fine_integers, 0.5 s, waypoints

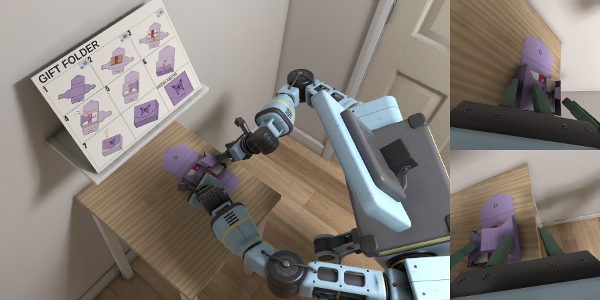R 535 -329 47, 61 -31 -73, -60 -79 -16, 58. L 639 -209 34, 29 -69 -66, -54 -69 48, 29. Base. Camera 602 549 1311, -5 -57 -82, -100 5 2
53468,-32875,4735,26615,-9931,11266,5794,63909,-20865,3361,23108,-5623,6439,2911,0,0,0

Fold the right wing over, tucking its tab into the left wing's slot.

56253,-30953,4322,28072,-11915,12602,4797,63913,-20877,2681,23240,-5801,6388,2799,-4,-2,-3
